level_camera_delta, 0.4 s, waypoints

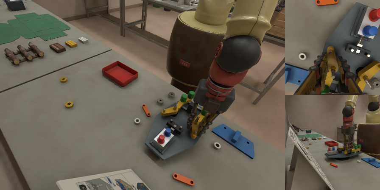R 220 427 297, 0 100 0, -92 0 39, 25. Base. Camera 504, 6 70 71, 100 -8 0

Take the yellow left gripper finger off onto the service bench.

R501431493500506500487
